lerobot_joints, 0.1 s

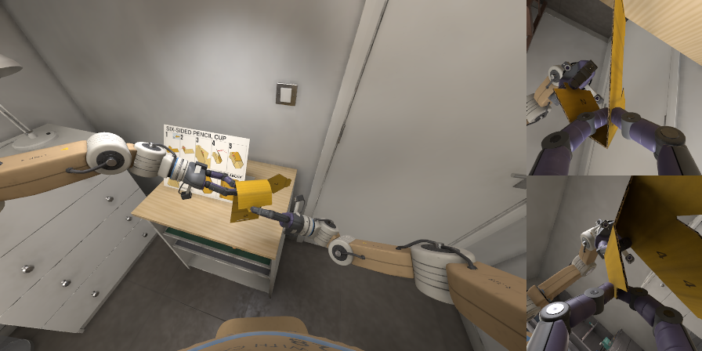R joints 40 22 -91 66 36 54 -146, 391 13 239, 12 92 38, 56 25 -79, 0, tips 0 -6 145, 0 5 146. L joints 83 40 -94 93 -31 25 -10, 449 63 272, 6 -85 -52, 96 20 -22, 0, tips 0 3 144, 0 -8 146. Torso joints 587. Camera 100 -2 660, 72 -2 -70, -3 -100 0
{"right_j1.pos": 40.2, "right_j2.pos": 21.7, "right_j3.pos": -91.2, "right_j4.pos": 65.9, "right_j5.pos": 36.3, "right_j6.pos": 53.8, "right_j7.pos": -145.8, "right_grip.pos": 0, "right_thumb_x.pos": 0.0, "right_thumb_y.pos": -6.0, "right_thumb_z.pos": 144.8, "right_index_x.pos": 0.0, "right_index_y.pos": 5.3, "right_index_z.pos": 145.9, "left_j1.pos": 83.4, "left_j2.pos": 40.4, "left_j3.pos": -93.5, "left_j4.pos": 92.6, "left_j5.pos": -30.7, "left_j6.pos": 25.2, "left_j7.pos": -9.7, "left_grip.pos": 0, "left_thumb_x.pos": 0.0, "left_thumb_y.pos": 3.0, "left_thumb_z.pos": 144.4, "left_index_x.pos": 0.0, "left_index_y.pos": -8.3, "left_index_z.pos": 145.7, "t1.pos": 586.6}

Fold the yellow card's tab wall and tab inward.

{"right_j1.pos": 39.8, "right_j2.pos": 20.0, "right_j3.pos": -90.1, "right_j4.pos": 62.9, "right_j5.pos": 36.8, "right_j6.pos": 55.4, "right_j7.pos": -145.9, "right_grip.pos": 0, "right_thumb_x.pos": 0.0, "right_thumb_y.pos": 15.7, "right_thumb_z.pos": 131.5, "right_index_x.pos": 0.0, "right_index_y.pos": -28.5, "right_index_z.pos": 122.3, "left_j1.pos": 83.4, "left_j2.pos": 40.4, "left_j3.pos": -93.5, "left_j4.pos": 92.6, "left_j5.pos": -30.7, "left_j6.pos": 25.4, "left_j7.pos": -9.7, "left_grip.pos": 0, "left_thumb_x.pos": 0.0, "left_thumb_y.pos": -18.1, "left_thumb_z.pos": 131.4, "left_index_x.pos": 0.0, "left_index_y.pos": 25.6, "left_index_z.pos": 123.7, "t1.pos": 586.6}
